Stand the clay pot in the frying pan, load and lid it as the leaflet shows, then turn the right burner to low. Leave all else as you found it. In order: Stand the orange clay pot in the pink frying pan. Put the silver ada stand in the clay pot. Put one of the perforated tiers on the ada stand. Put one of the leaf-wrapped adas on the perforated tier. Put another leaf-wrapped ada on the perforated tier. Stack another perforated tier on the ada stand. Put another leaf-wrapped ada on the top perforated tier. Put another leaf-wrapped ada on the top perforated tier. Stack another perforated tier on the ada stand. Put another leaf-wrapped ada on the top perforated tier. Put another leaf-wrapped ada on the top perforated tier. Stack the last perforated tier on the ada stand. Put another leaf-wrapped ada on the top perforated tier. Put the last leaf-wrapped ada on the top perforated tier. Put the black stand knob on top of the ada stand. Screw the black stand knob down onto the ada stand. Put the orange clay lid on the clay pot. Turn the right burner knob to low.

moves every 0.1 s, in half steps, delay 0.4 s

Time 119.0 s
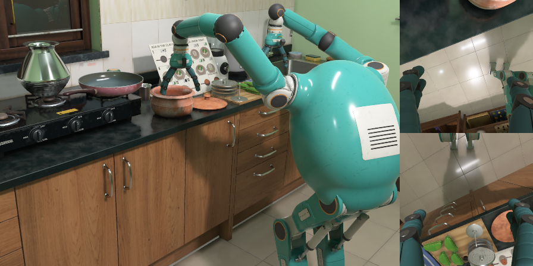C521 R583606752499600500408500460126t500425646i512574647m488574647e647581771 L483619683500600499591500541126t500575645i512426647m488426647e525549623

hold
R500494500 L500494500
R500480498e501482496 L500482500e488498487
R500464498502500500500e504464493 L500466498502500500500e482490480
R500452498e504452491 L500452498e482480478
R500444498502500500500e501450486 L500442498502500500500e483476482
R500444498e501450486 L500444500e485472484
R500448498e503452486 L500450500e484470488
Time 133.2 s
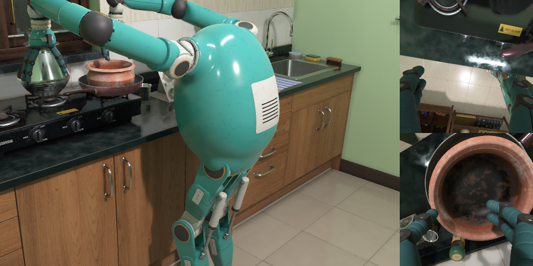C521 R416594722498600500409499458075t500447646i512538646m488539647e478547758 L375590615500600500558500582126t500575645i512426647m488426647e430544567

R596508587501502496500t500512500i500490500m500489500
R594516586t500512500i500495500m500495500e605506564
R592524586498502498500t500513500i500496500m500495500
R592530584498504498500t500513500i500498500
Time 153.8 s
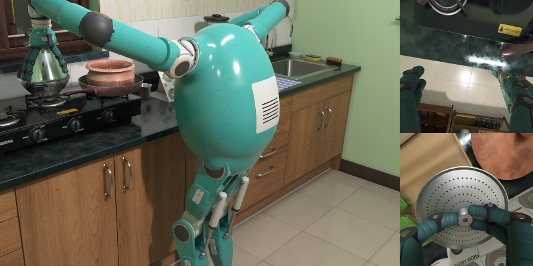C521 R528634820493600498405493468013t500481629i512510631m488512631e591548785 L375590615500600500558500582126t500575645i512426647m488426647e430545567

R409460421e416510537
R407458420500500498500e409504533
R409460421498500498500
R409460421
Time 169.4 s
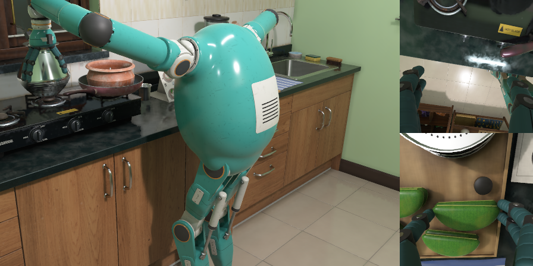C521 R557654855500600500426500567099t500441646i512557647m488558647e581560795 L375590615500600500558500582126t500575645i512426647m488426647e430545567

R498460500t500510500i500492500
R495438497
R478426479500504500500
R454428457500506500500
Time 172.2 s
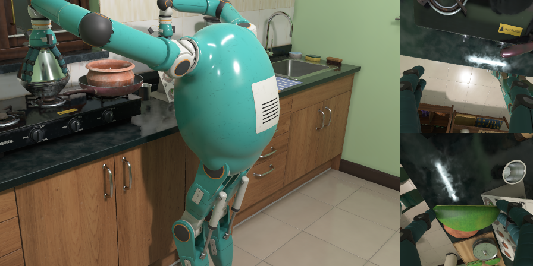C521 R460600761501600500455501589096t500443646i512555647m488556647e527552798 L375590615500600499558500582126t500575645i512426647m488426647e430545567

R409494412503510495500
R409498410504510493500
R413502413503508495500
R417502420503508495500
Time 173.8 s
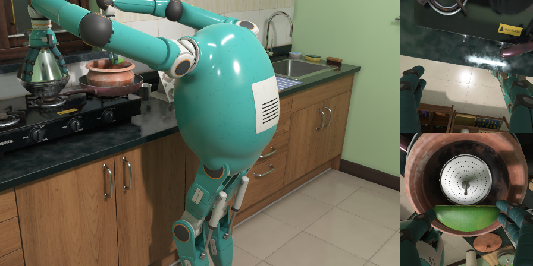C521 R412598715510599503471500596096t500443646i512555647m488556647e473549746 L375590615500600500558500582126t500575645i512426647m488426647e430546567

R504540499
R502536500
R502522500
hold
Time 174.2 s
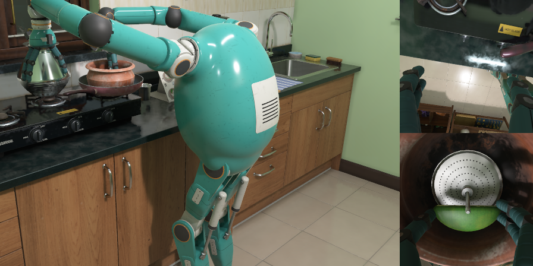C521 R413612715510599503471500596096t500443646i512555647m488556647e472556749 L375590615500600500558500582126t500575645i512426647m488426647e430546567

hold
hold
R500500500500498500500t500508501i500495501m500494501
R498500500500494500500t500503500i500498500m500498500
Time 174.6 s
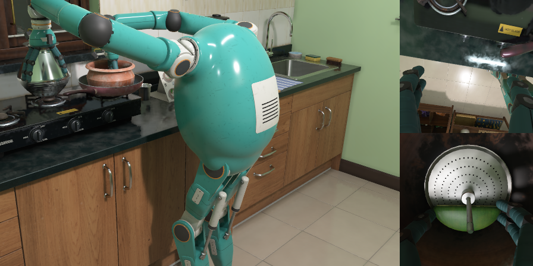C521 R413618715510599503471500596096t500443646i512555647m488556647e472560750 L375590615500600500558500582126t500575645i512426647m488426647e430546567

R500498500500494500500t500499500i500501500m500501500
R498494500500494500500t500498500i500502500m500502500
R490470498500502500500t500497500i500503500m500503500
R480442496500508502500t500496500i500504500m500504500
R484408497498508508500t500495500i500505500m500504500e506446489
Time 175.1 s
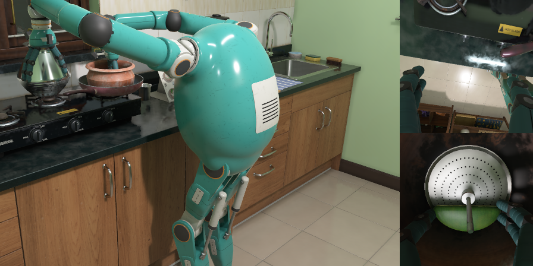C521 R413618715510599503468500595097t500442646i512556647m488557647e472560750 L375590615500600500558500582126t500575645i512426647m488426647e430546567

R501394504495502513500t500497500e522436519
R536414532495498513500i500503500e543448567
R568448562498494510500
R586480582499492504500
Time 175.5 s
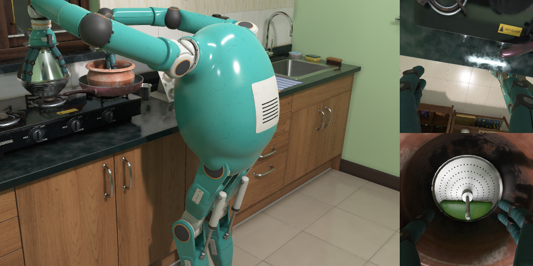C521 R411609714509600503470500595104t500439646i512559647m488560647e471557748 L375590615500600500558500582126t500575645i512426647m488426647e430546567

R593496588498490500500
R597506589498490498500
R599508589500490498500e597504591
R599514589500490498500e603508582
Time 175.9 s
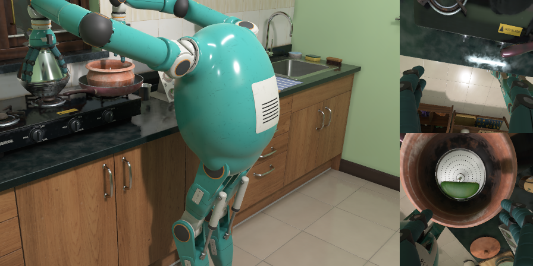C521 R420593723500600501468499595109t500436645i512562647m488562647e480546760 L375590615500600500558500582126t500575645i512426647m488426647e430545567

R597522589498490498500e605514572
R595532589498490498500e609520563
R594534586500490498500e614518552
R594534586500490498500
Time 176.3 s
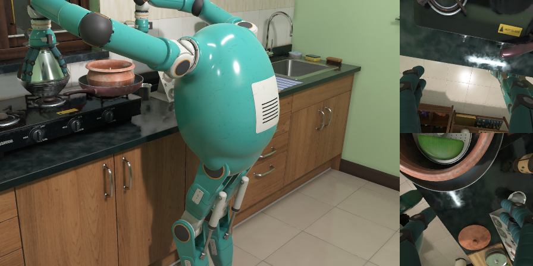C521 R441594742499600500461499592109t500436645i512562647m488562647e499547782 L375590615500600500558500582126t500575645i512426647m488426647e430545567

R594536586500490498500
R592536586500492498500
R592536584500492498500
R595536580500490498500
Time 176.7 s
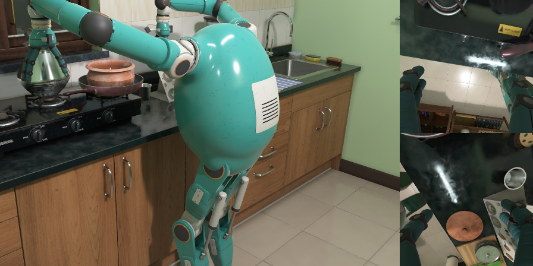C521 R461601761499600500454500589109t500436645i512562647m488562647e523550796 L375590615500600500558500582126t500575645i512426647m488426647e430545567

R598536577500490500500
R600536575500490500500
R603534572500492500500
R606534568500492500500
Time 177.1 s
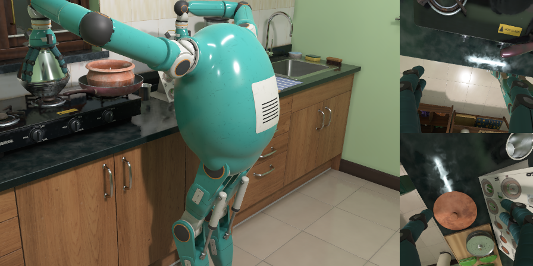C521 R482608779500600500448500586109t500436645i512562647m488562647e550554801 L375590615500600500558500582126t500575645i512426647m488426647e430545567

R606536566500490498500
R609536563500490498500
R610534559500490500500
R613534556500490500500e557478447
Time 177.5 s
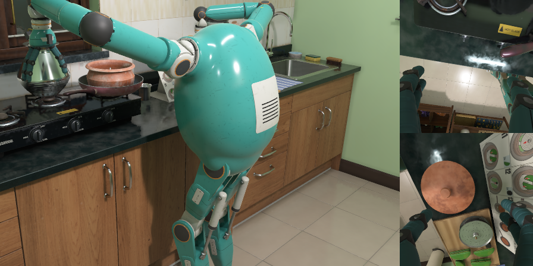C521 R504616795499600500442500582109t500436645i512562647m488562647e576552795 L375590615500600500558500582126t500575645i512426647m488426647e430545567

R613536554500490500500e547484453
R613536554500490500500
R615534554500492500500
R613534554500492500500
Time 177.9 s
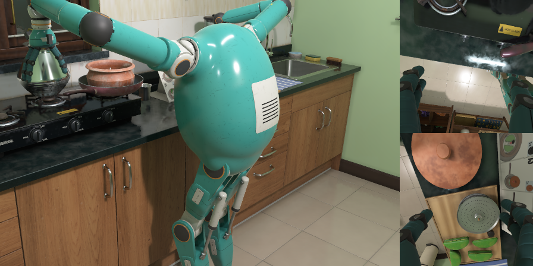C521 R528624809500600500436500577109t500436645i512562647m488562647e592545783 L375590615500600500558500582126t500575645i512426647m488426647e430545567

R611536553502490500500
R600544547502490498500
R584552539500492498500
R552554524
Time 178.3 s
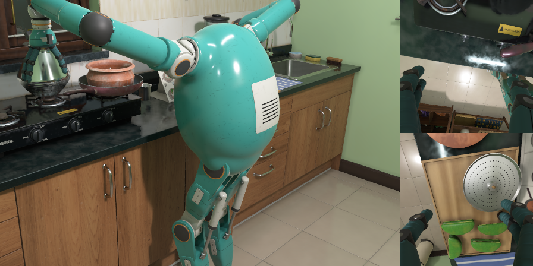C521 R553632820500600499432500573109t500436645i512562647m488562647e601542774 L375590615500600500558500582126t500575645i512426647m488426647e430545567

R522550511
R505532503
hold
hold
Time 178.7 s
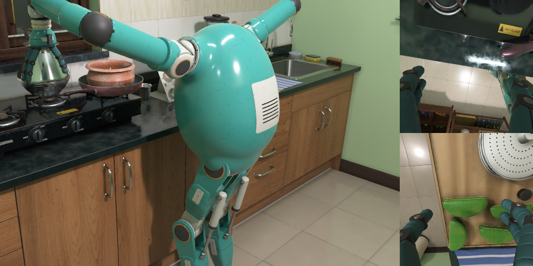C521 R573642830500600500427500569109t500436645i512562647m488562647e601542774 L375590615500600500558500582126t500575645i512426647m488426647e430545567

hold
R498516500
R498530500
R498534500
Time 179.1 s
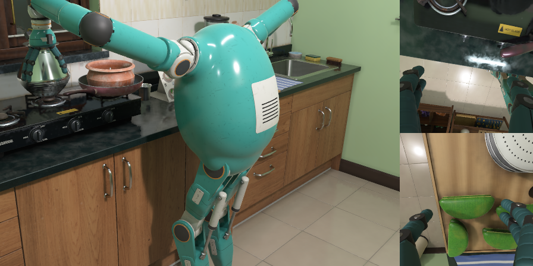C521 R575647831500600500427500568109t500436645i512562647m488562647e599544777 L375590615500600500558500582126t500575645i512426647m488426647e430545567

R498530500
R498518500
hold
hold
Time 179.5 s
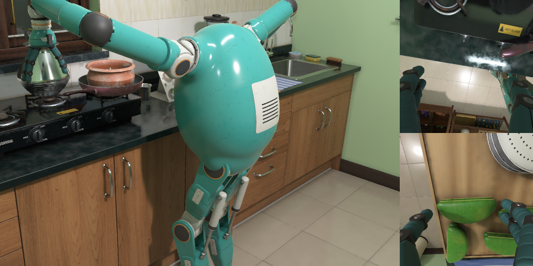C521 R574651831500600500427500568109t500436645i512562647m488562647e598545778 L375590615500600500558500582126t500575645i512426647m488426647e430545567

Rt500506500i500496500m500496500
R500500500502498502500i500489500m500489500
Rt500510500i500489500
R500500500500500500500t500501500i500500501m500500501
Rt500507501i500500501m500500501
Rt500511501i500496501m500496501
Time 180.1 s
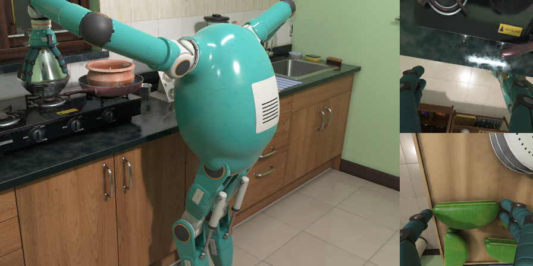C521 R574654831500600500427500568107t500437646i512562647m488562647e597546780 L375590615500600500558500582126t500575645i512426647m488426647e430545567

Ri500493501m500493501
Ri500491501m500491501
R502494500t500509501m500490501
R502482500
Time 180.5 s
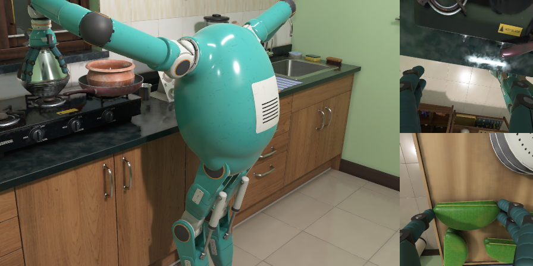C521 R574654831500600500427500568100t500441645i512558647m488558647e597546780 L375590615500600500558500582126t500575645i512426647m488426647e430545567

R498456500m500491500e519492480
R491434496500498500500
R465428484500488500500
R435432469498474500500
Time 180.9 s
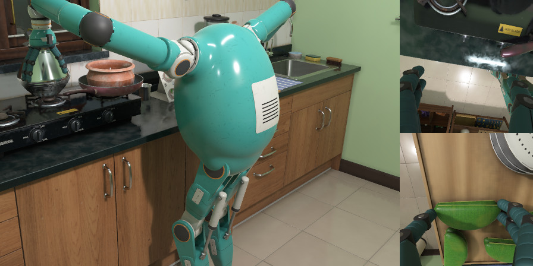C521 R574654831500600500427500568096t500444646i512557647m488557647e597546780 L375590615500600500558500582126t500575645i512426647m488426647e430545567

R407446457500464500500
R392458450500458500500
R385464446498456500500
R383466446498456500500
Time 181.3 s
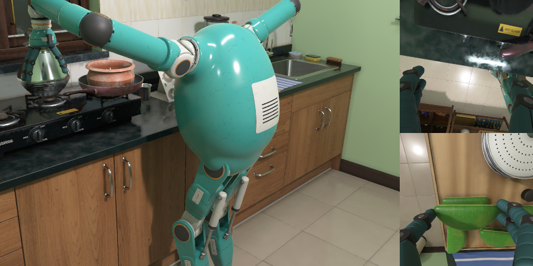C521 R571642829500600500424499565096t500443646i512556647m488556647e601543774 L375590615500600500558500582126t500575645i512426647m488426647e430545567

R385466446500456500500
R387466446500456500500
R387466444500456502500i500494500m500493501
R388466443498454502500
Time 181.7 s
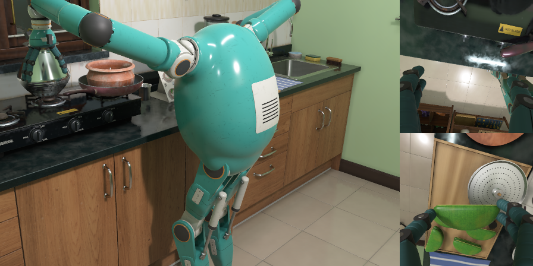C521 R549632819500600500408500540096t500443646i512556647m488556647e600542775 L375590615500600500558500582126t500575645i512426647m488426647e430545567

R388464441498454500500
R389464437500456500500
R392464433500456500500e406520545
R395466430500456502500e395514540
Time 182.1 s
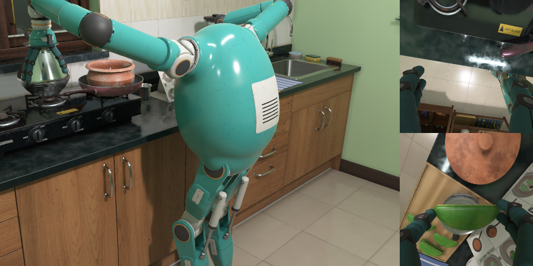C521 R524624807500600501400500508096t500443646i512556647m488556647e592546784 L375590615500600500558500582126t500575645i512426647m488426647e430545567

R397464426500456502500e389506531
R400466425498456500500
R401466421498454500500
R401466419500454500500
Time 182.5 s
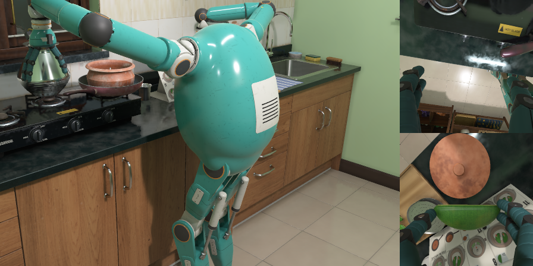C521 R500616793500600500403500474096t500443646i512556647m488556647e574551795 L375590615500600499558500582126t500575645i512426647m488426647e430545567

R403464419500456502500
R405464418500456502500e378490477
R405466418500456502500e379486465
R404466415500456500500e381486453
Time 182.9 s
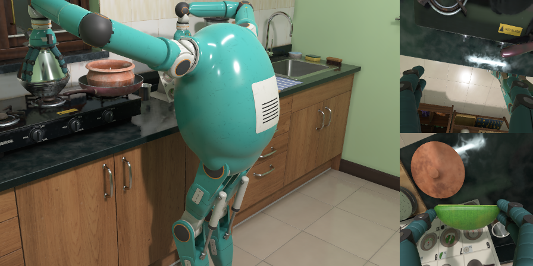C521 R478609777501600500418500443096t500443646i512556647m488556647e548553801 L375590615500600499558500582126t500575645i512426647m488426647e430546567

R404466415500456500500
R404470417500456502500
R402480415499454504500
R402486415500454508500
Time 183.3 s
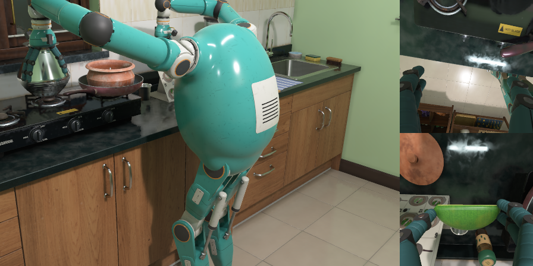C521 R457601759500600500441500419096t500443646i512556647m488556647e521552796 L375590615500600499558500582126t500575645i512426647m488426647e430545567

R402492415500454510500e420494417
R402498415500454510500e427496412
R405500418500456510500e434500408
R412502425500460510500
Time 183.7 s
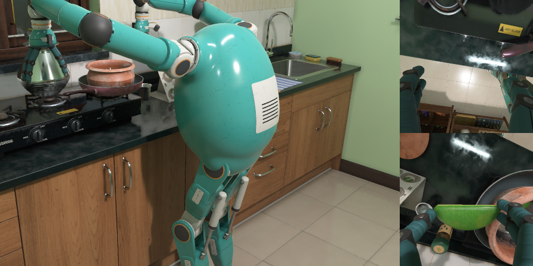C521 R436595741500600500471500404096t500443646i512556647m488556647e496550782 L375590615500600499558500582126t500575645i512426647m488426647e430545567

R429498441500468510500
R452502459500478508500
R474500480501488504500
R491500496500496502500
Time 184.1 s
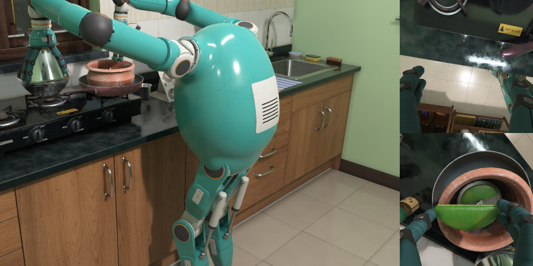C521 R415594722495600499505499400096t500443646i512556647m488556647e480550762 L375590615500600499558500582126t500575645i512426647m488426647e430545567

R500500502500500502500
hold
hold
R497526503500498500500
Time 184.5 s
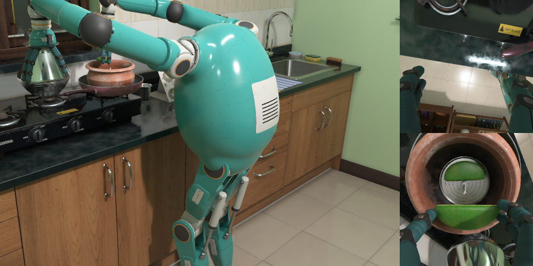C521 R403594712491600498523500403096t500443646i512556647m488556647e473550748 L375590615500600500558500582126t500575645i512426647m488426647e430545567

R497556505500496500500
R497572505500494500500
R497570505500494500500
R498560502e500528510
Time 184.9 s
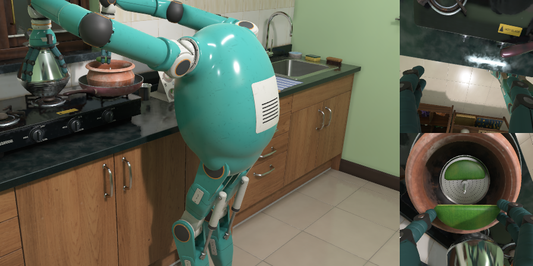C521 R403594712490599497524500403096t500443646i512556647m488556647e473550749 L375590615500600500558500582126t500575645i512426647m488426647e430545567

R498548502e501520506
R498540502e499520504
R498536500e500518502
R498522500
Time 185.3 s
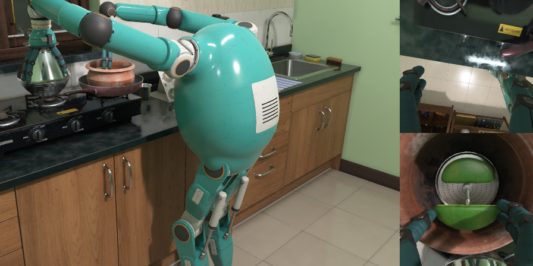C521 R402608714490599497527500404096t500443646i512556647m488556647e472558752 L375590615500600500558500582126t500575645i512426647m488426647e430545567

R498506498
hold
hold
R500498500500496500500t500508501i500495501m500494501
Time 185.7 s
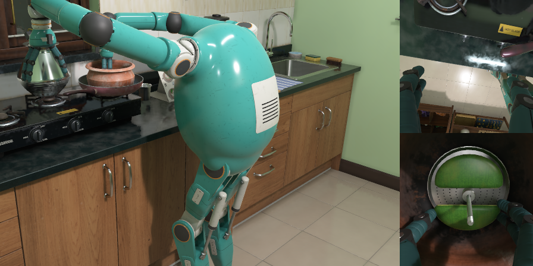C521 R402617714490599497528500404096t500443646i512556647m488556647e472563752 L375590615500600500558500582126t500575645i512426647m488426647e430545567

R500498500500492500500t500503500i500498500m500498500
R500498500500492500500t500499500i500501500m500501500
R502494500t500498500i500502500m500502500
R512472503500502500500t500497500i500503500m500503500
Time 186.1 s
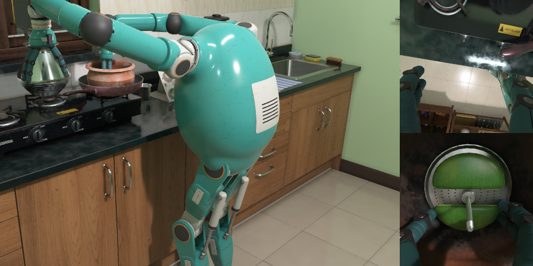C521 R402618713490599497528500404096t500443646i512556647m488556647e472563752 L375590615500600500558500582126t500575645i512426647m488426647e430545567

R520444504500508500500t500497500i500503500m500503500
R521418507501508494500t500497500m500502500
R520410502503504486500
R515420499503500484500i500501500
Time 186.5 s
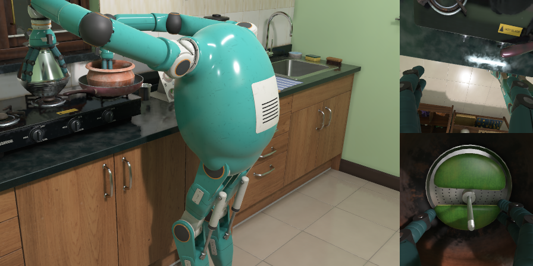C521 R402617714490599497532500405099t500441646i512557647m488558647e472563752 L375590615500600500558500582126t500575645i512426647m488426647e430545567

R509442498503500488500
R504470499
R502490500
hold
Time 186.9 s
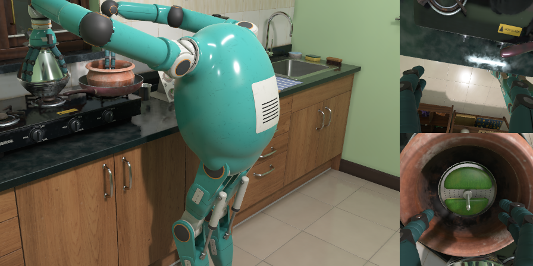C521 R406602715494600498528500404105t500438646i512560647m488560647e473555752 L375590615500600500558500582126t500575645i512426647m488426647e430545567

hold
R524500522502502500500t500505500i500497500m500497500e517492534
R549500546502504500500t500513500i500489500m500489500e533492573
R573500569500508500500e552498599
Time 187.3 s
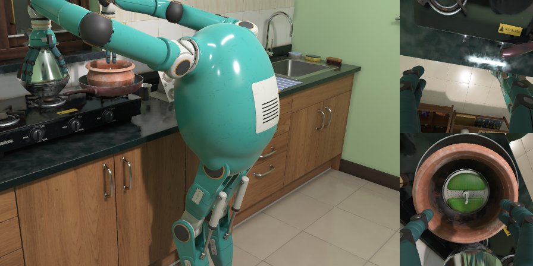C521 R408594714500600499528499404106t500438646i512560647m488560647e473551748 L375590615500600500558500582126t500575645i512426647m488426647e430545567

R587502581498510498500i500489500m500489500e565504606
R594496586500510498500t500504499i500489496m500489496e578500603
R596502587500510498500t500503500i500489493m500489493e583504596
R596508587500510498500t500505499i500488487m500488487e591508588
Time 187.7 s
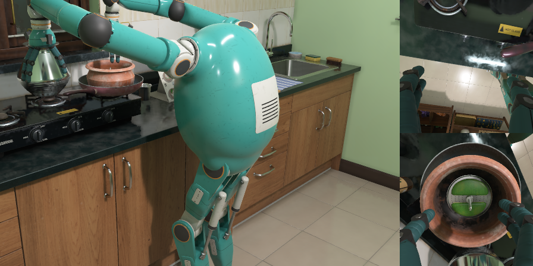C521 R413593719499600500526501404098t500442646i512557647m488557647e476549756 L375590615500600500558500582126t500575645i512426647m488426647e430545567

R596514587500510498500t500507495i500488487m500488487e597512579
R594524584498510498500t500509492i500489490m500489490e601516569
R593536582498510498500t500509489i500489495m500489495e605520562
R591540581500510498500t500512488i500491499m500491499e609520553
